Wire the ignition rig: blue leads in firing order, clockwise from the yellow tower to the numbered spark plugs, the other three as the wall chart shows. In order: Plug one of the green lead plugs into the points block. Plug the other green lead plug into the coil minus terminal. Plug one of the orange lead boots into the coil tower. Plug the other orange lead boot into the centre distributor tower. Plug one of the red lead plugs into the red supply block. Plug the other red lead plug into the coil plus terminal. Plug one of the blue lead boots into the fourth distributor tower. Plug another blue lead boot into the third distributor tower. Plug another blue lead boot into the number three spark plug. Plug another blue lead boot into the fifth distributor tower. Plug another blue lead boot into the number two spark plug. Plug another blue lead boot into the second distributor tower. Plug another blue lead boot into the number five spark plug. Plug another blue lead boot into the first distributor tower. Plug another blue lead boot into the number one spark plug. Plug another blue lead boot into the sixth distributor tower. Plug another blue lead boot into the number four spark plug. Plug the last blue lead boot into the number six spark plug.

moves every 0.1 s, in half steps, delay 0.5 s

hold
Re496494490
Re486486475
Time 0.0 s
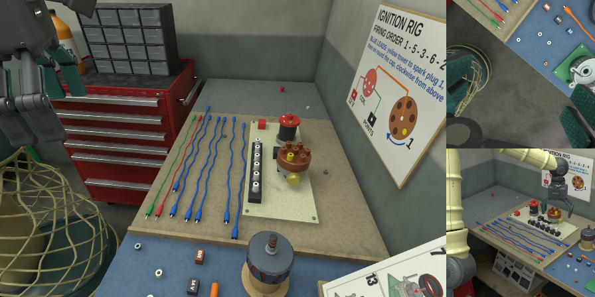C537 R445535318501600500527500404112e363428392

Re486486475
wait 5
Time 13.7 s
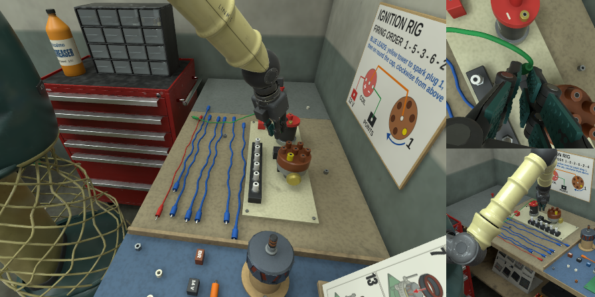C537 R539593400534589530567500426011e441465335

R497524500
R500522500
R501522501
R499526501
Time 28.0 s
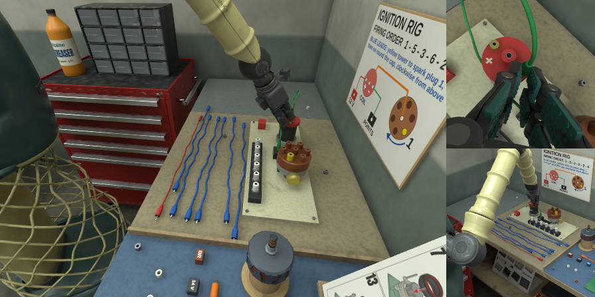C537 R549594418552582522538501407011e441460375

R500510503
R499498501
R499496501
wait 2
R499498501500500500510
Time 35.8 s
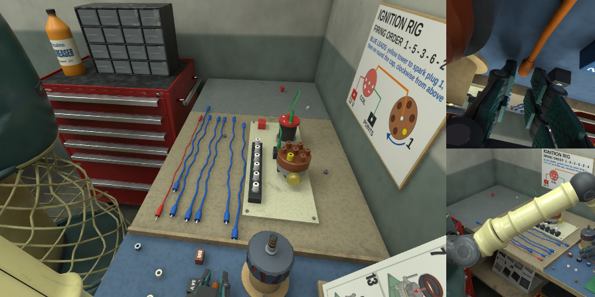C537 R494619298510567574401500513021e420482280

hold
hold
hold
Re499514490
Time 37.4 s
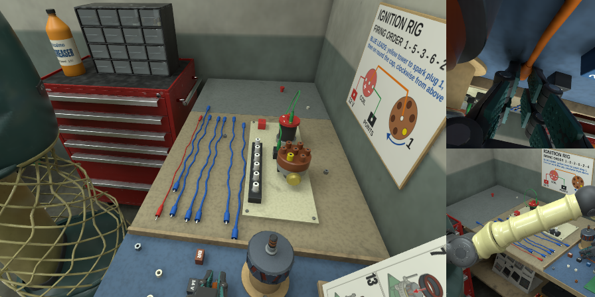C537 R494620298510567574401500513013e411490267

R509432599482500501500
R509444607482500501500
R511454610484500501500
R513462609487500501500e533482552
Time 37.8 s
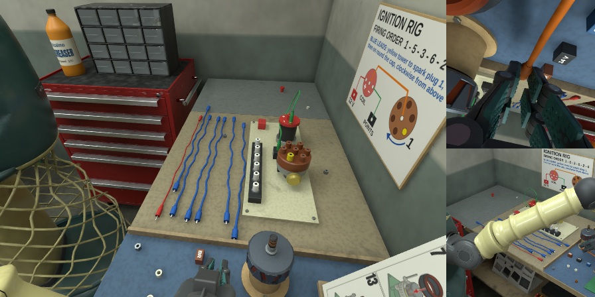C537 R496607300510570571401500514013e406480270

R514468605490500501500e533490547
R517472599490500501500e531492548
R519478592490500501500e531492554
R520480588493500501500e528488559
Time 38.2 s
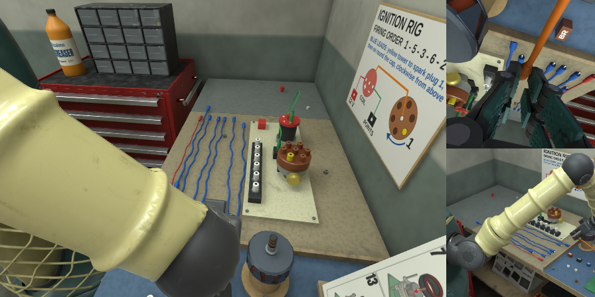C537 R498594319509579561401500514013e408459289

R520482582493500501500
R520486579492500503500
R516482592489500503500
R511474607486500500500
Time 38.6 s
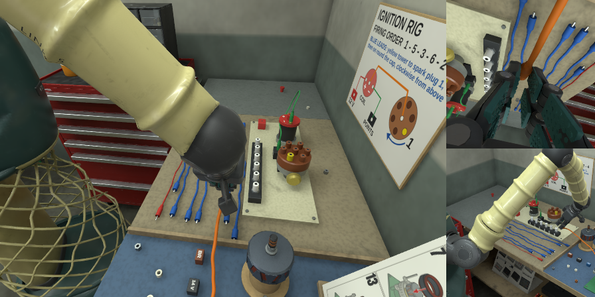C537 R500586344508584553401500514013e412450307

R507470612483500500500
R504472609482498501500
R504474606479496501500
R504476598479496501500
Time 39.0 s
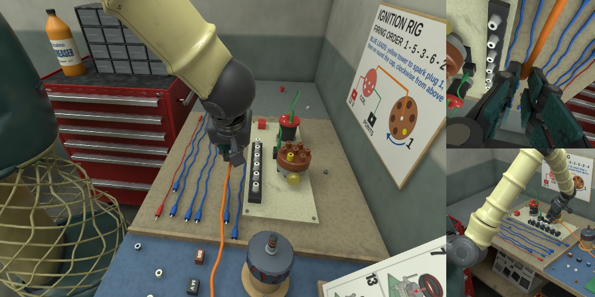C537 R504582363506588548401499514013e418445324

R499478592480494503500
R490474595480490503500
R482468598479488501500
R476468595479484499500
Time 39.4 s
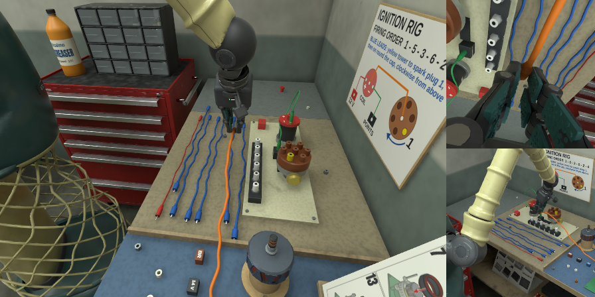C537 R506576387505593536401500513013e419439352

R475470585480482500500e456500595
R473472575483482500500
R476472572483480500500
R476470575483478500500
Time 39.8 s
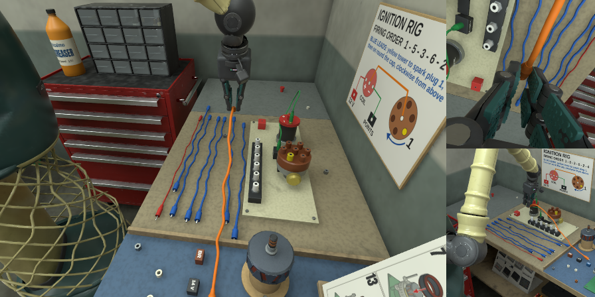C537 R505571407502598521400500507013e414437383

R487472581483474497500e476506544
R506474582483472497500e499508521
R541480572483472497500e527524516
R572490561483470494500e547542524
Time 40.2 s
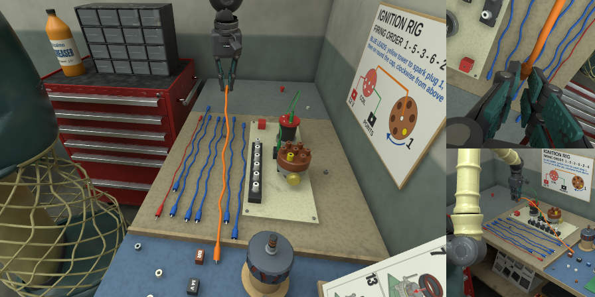C537 R499565425500600507400501494013e404436404

R586502538482470493500e559546514
R588510514479472490500e555546515
R579514494477472486500e538544527
R571518483476474484500e527538524
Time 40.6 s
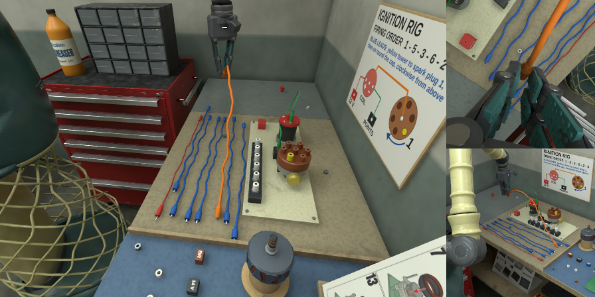C537 R498559443502600494403500474013e399438415

R564520479477474483500e525530514
R561522473477474483500e517528520
R558524467477474480500e511526525
R557524466476476479500e513522516
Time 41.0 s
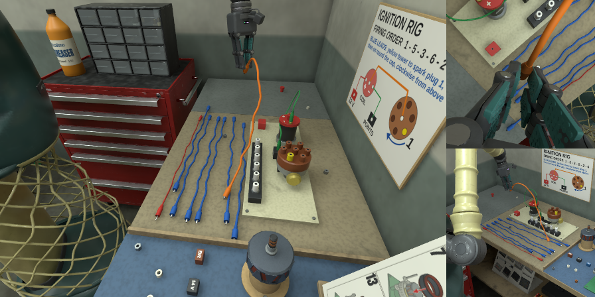C537 R517560449510598481411500454013e411448419

R555528462479476479500e517522511
R558534456479476479500e517524508
R558542453483478480500e520530514
R556544455486482483500e518536521
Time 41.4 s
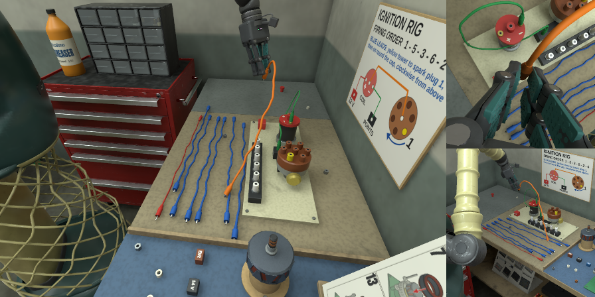C537 R531564444525591468421500438013e417455423

R540542466491488489500
R521536479496494493500
R508520489
hold
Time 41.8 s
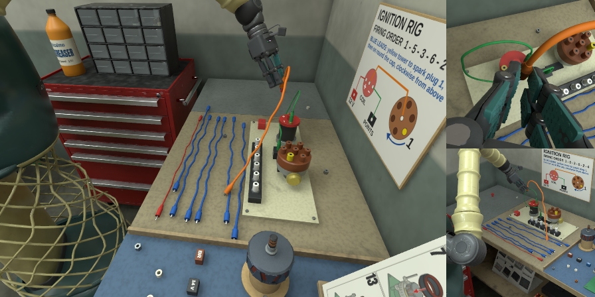C537 R543571436545580460433500425013e421460425

R499500499
hold
hold
hold
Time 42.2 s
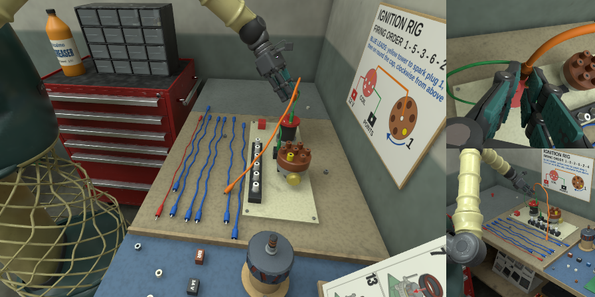C537 R551579431553575460439501421013e425467428

R499500499
R500502494
R500504492
hold
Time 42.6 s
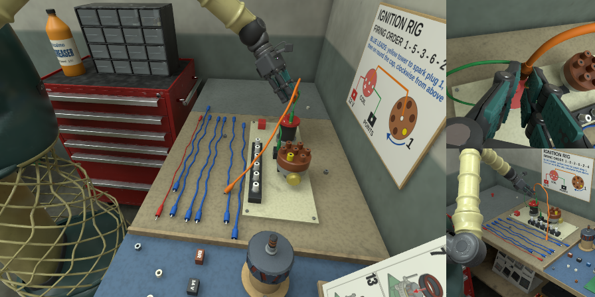C537 R551579430553575460439501421013e425468429

hold
hold
hold
hold
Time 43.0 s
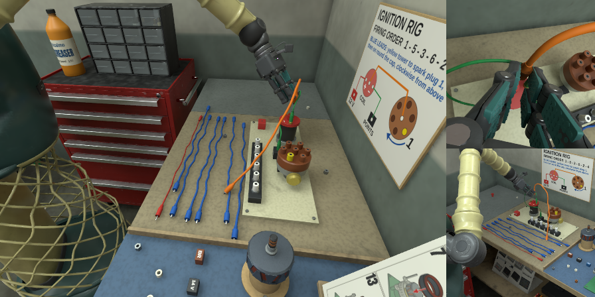C537 R551580430553575460439501421013e425468429

hold
R497516506
R496534513499500501500
R497542511e516524504
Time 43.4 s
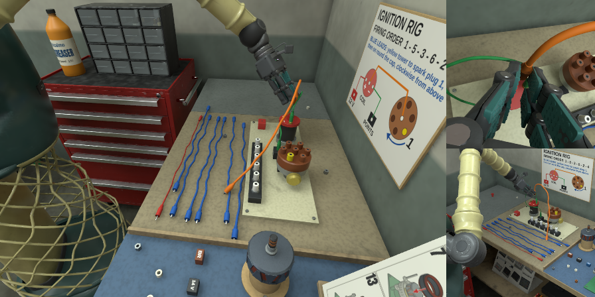C537 R551580429553575460439501421013e425468429

R499536504e521516490
R499528499e517512491
R499522499e508510500
R499520501e506512506
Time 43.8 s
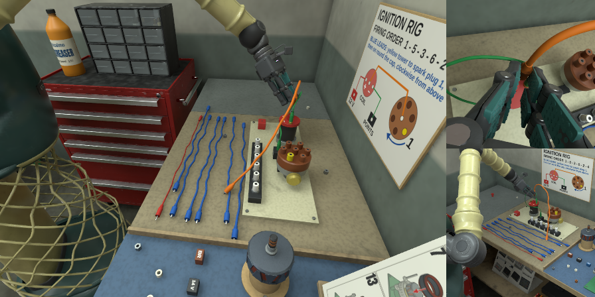C537 R551582430553575460439501421013e425469429

R500522500e506514506
R501526499e507514504
R501528499e510514501
R501526499e511512497
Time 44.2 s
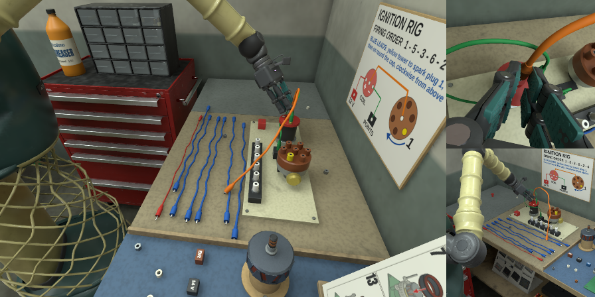C537 R551590431553575459439500421013e429473429

Re510508493
R501520499
hold
hold
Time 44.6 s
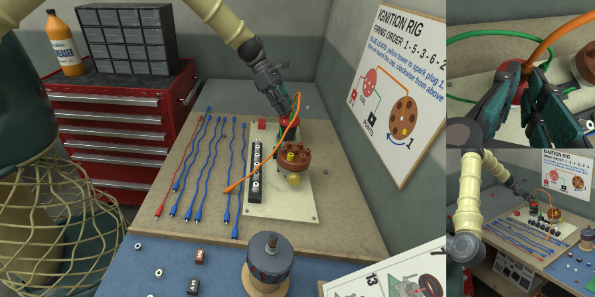C537 R551592431554574459439500421013e429475431

R501508499
R500498500
R500496500
hold
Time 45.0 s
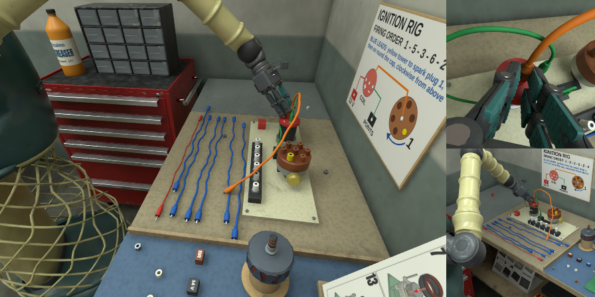C537 R551593431554573458439500421013e429476432

hold
hold
hold
hold
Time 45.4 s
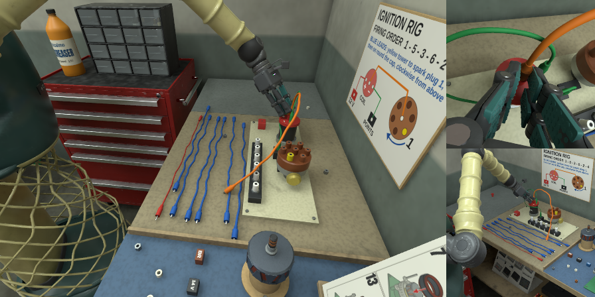C537 R551592431553574459439500421013e429475431

hold
R499496501499500499510
R499496501499500499506
hold
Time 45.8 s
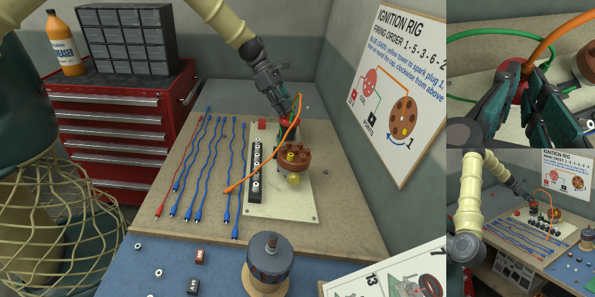C537 R551592431552575459439500421013e429475430

hold
R496496501
R483484511e492482494
R468470518503498503500e489460472
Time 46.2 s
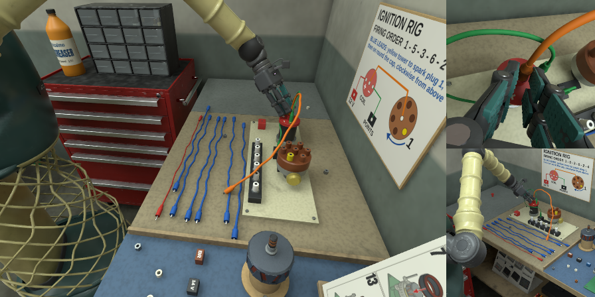C537 R551592431553574459439500421023e429475430

R453460516507492510500e489436443
R443462500511484517500e490424417
R446476475516480524500e501426391
R450494453516478527500e514440373
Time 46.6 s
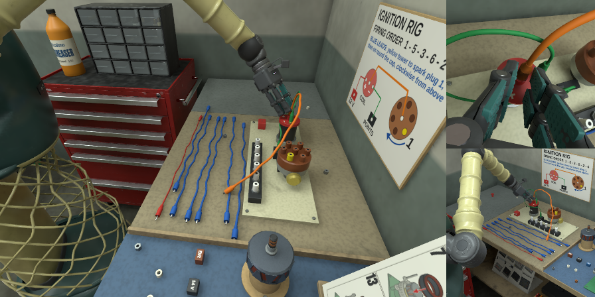C537 R550591431553574459439500421019e429474431

R457504438517478528500e527454354
R459512434516478530506e534470339
R460510432514476531500e536486327
R460510432513476530507e534502327
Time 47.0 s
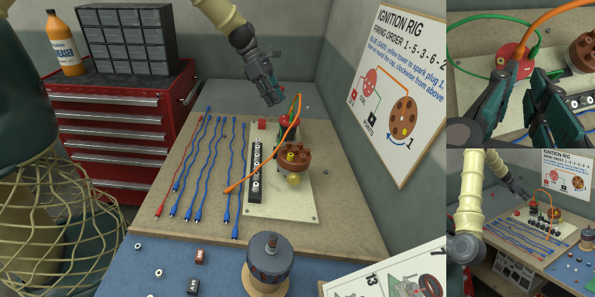C537 R540584433549581467446499416019e426462421

R460510432513476530500e529514332
R460512432509478531505e528526342
R462512434507478533500e522536356
R462510434507476533506e517540370
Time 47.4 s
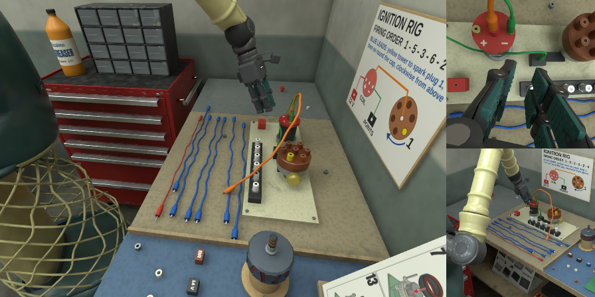C537 R530585420536592484461499408025e430452392

R462510434507476533500e513542385
R460510432504478533505e511542401
R459510434501478533500e508542415
R459510431500476531500
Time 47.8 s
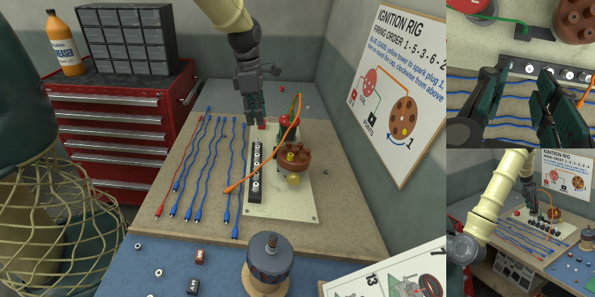C537 R522587406517598495477499403036e436453358

R459512428499476533503
R457512427499478533500
R456518428496478533500
R457530432494478531500e511536472
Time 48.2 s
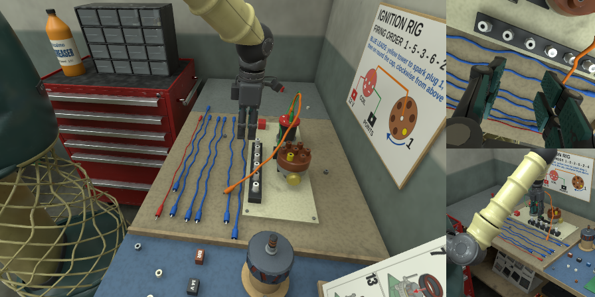C537 R514588392495600501494500400047e438462333

R459546442496480527500e518540482
R465556456496486521500e521536493
R477546477496492513500e518526501
R487530493
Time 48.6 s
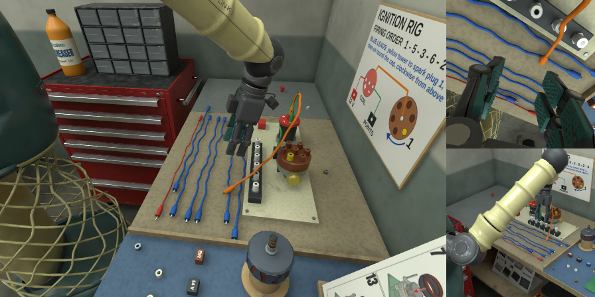C537 R505591376473596497512501401050e439469320

hold
R497502500
hold
hold
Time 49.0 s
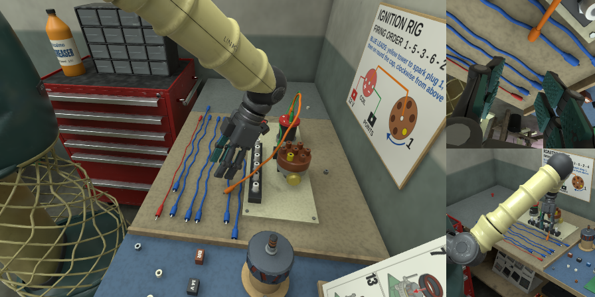C537 R497601365457590490524501403050e442476316

hold
hold
R499498501
R500498503
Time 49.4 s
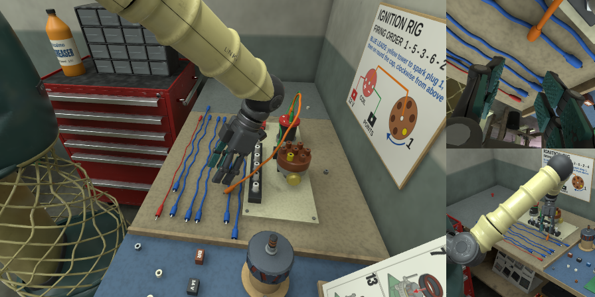C537 R496603365457589489525500403050e443478316

hold
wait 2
R500516500499502504471
R503534500497506508500
R508546503499508510500
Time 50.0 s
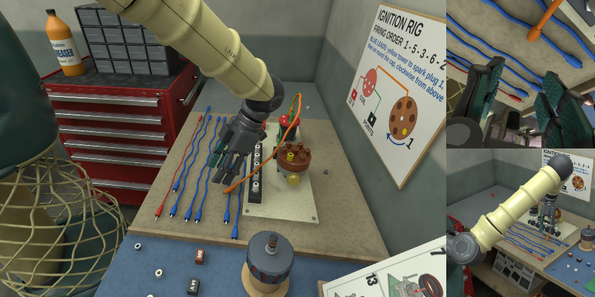C537 R496603365457589489525500403050e444478316

R511546503497506508500
R510536501499504504500
R511524503e514524506
R513516504e513522504
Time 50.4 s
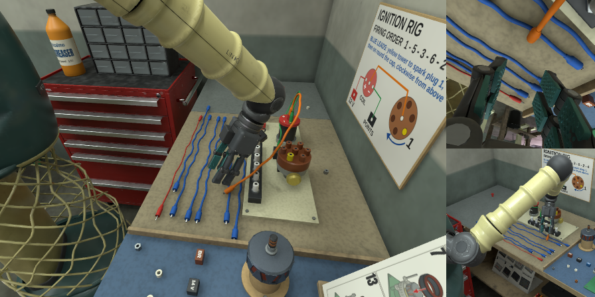C537 R496606365455588489524500403036e444479317

R513516504500500500500
R508510503
hold
R499498501
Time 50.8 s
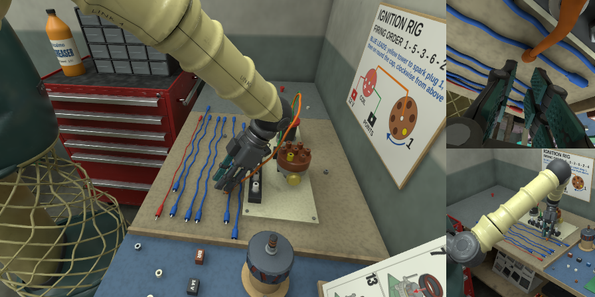C537 R499615365450586490520500402021e450486322

R499498501500500500479
hold
hold
hold
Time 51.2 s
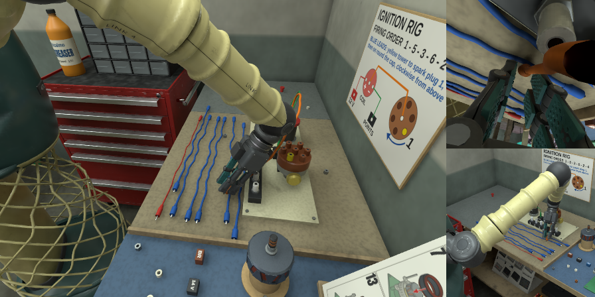C537 R501617366449586490520500402021e453490323

hold
hold
hold
hold
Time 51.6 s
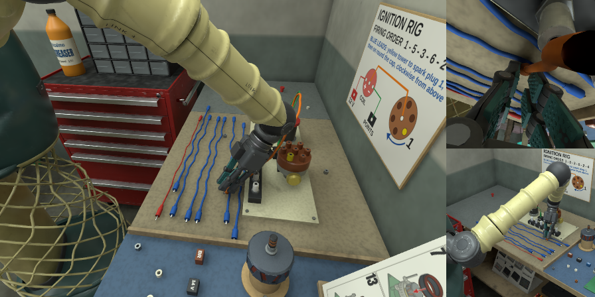C537 R501617366449586490520500402014e453490323

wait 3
R493480499
R490456499500496497500
R497434500501488490500
R507428501504478484500e465450479
R517438500507474482500e466458475
R520454497507472482500e469466477
R523464497508470480500e472474477
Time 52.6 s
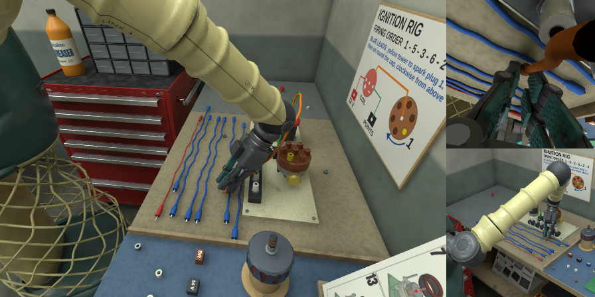C537 R501615365450586490520500402013e452489322

R524470501510470479500e473480473
R525470503510470479500e476486470
R527472501511470480500
R528474500513470482500
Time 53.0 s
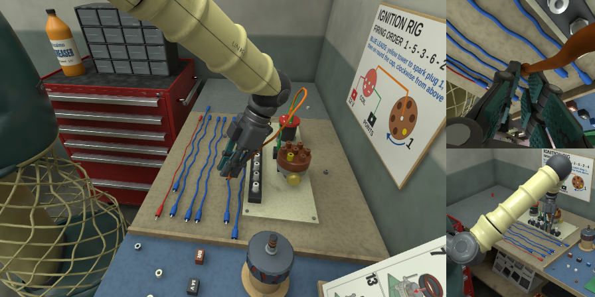C537 R503601365462592486535501406013e445479318

R531472500516470482500
R533470501517470483500
R534468503516470484500
R537468503516472484500
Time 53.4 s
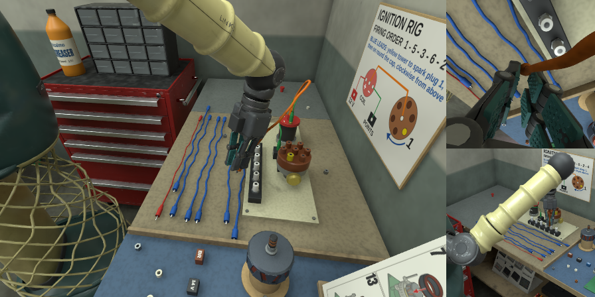C537 R508594365480597487556500417013e439474313

R540466506518472484500
R545462506520470486500e490534453
R548460506520470489500e496538459
R555456507521470490500e503538469
